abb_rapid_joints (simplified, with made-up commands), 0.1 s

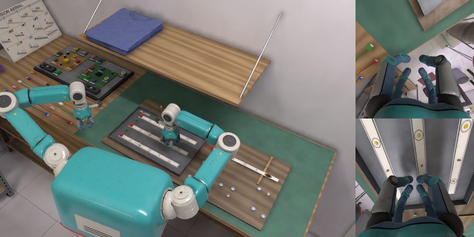R joints 92 40 -65 103 -85 96 -31, 429 -78 881, 0 1 -100, 41 -91 0, 15, tips 0 -14 123, 14 0 123, 0 14 123, -14 0 122. L joints 116 97 -93 131 -65 87 -36, 335 334 945, -1 0 -100, 0 -100 0, 29, tips 0 21 123, 21 0 123, 0 -21 123, -21 0 123. Torso joints 304. Base. Camera -541 -446 2116, 66 23 -71, 35 -94 3
T_ROB_R: MoveAbsJ [92.3,39.5,-65.4,103.2,-85.3,96.1,-31.2], v10, fine, tool0;
T_ROB_R: g_MoveTo 14.6;
T_ROB_R: Set_thumb [0.0,-14.0,122.7];
T_ROB_R: Set_index [14.1,0.0,123.2];
T_ROB_R: Set_middle [0.0,13.9,122.8];
T_ROB_R: Set_ring [-13.9,0.0,122.5];
T_ROB_L: MoveAbsJ [116.1,97.4,-92.6,130.8,-65.1,87.4,-35.7], v10, fine, tool0;
T_ROB_L: g_MoveTo 28.7;
T_ROB_L: Set_thumb [0.0,21.4,123.3];
T_ROB_L: Set_index [20.8,0.0,122.9];
T_ROB_L: Set_middle [0.0,-20.8,122.9];
T_ROB_L: Set_ring [-20.8,0.0,122.9];
Set_torso [304.1];
Set_base [0.0,0.0,0.0];

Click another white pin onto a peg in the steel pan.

T_ROB_R: MoveAbsJ [88.8,49.0,-63.5,112.9,-83.7,96.3,-31.4], v400, fine, tool0;
T_ROB_R: g_MoveTo 15.1;
T_ROB_R: Set_thumb [0.0,-13.6,122.7];
T_ROB_R: Set_index [14.6,0.0,123.1];
T_ROB_R: Set_middle [0.0,14.8,122.8];
T_ROB_L: MoveAbsJ [116.1,97.4,-92.6,130.9,-65.1,87.4,-35.7], v10, fine, tool0;
T_ROB_L: g_MoveTo 28.5;
T_ROB_L: Set_thumb [0.0,20.7,123.2];
T_ROB_L: Set_index [20.8,0.0,123.4];
T_ROB_L: Set_middle [0.0,-20.8,123.4];
T_ROB_L: Set_ring [-20.8,0.0,123.4];
Set_base [-0.2,0.0,0.0];
